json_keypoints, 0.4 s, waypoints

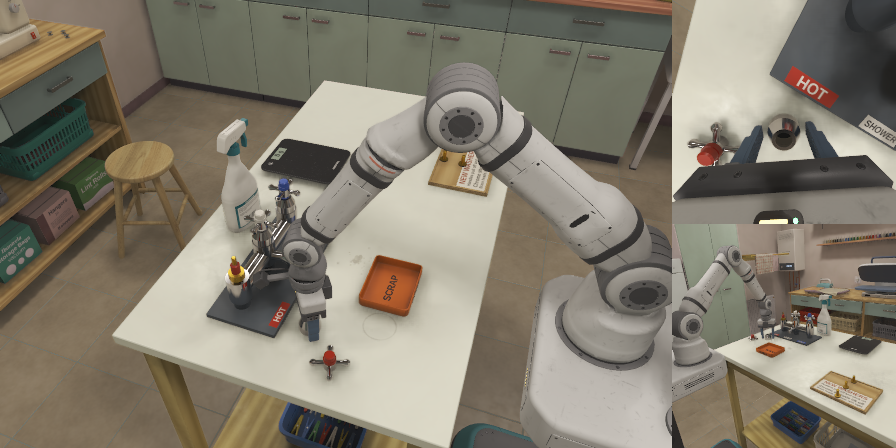R 593 101 17, 1 0 -100, 58 -81 0, 60. Base. Camera 279 728 900, 28 -70 -66, -93 -36 -1
{"arm": {"points": [592.6, 100.4, 137.5, 570.0, 133.5, 17.4, 616.7, 68.0, 17.5]}, "base": [0.0, 0.0, 0.000]}

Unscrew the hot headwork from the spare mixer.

{"arm": {"points": [602.4, 101.3, 188.9, 577.6, 131.8, 68.6, 629.2, 70.2, 69.2]}}
